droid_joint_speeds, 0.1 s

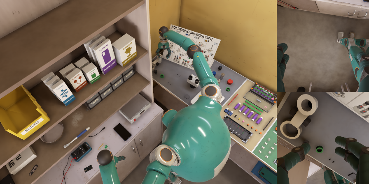R joints 91 64 -83 40 -71 93 -47, 556 -471 133, -10 11 -99, -75 -67 0, 47, tips 0 -33 145, 12 31 147, -12 31 147. L joints 116 131 -96 138 -73 93 -61, 224 421 204, 0 0 -100, 0 -100 0, 126, tips 0 75 145, 12 -74 147, -12 -74 147. Torso joints 476. Base. Camera -113 446 1350, 41 -36 -84, -75 -66 -9

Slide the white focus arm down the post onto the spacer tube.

[-0.07, 0.05, -0.01, 0.30, -0.42, -0.76, -0.69, 0.63, 0.000, 0.000, 0.000, 0.000, 0.000, 0.000, 0.000, 0.000, 0.000, 0.00, 0.00, 0.00, 0.00, 0.00, 0.00, 0.00, 0.00, 0.000, 0.000, 0.000, 0.000, 0.000, 0.000, 0.000, 0.000, 0.000, 0.000, 0.000, 0.000, 0.00]
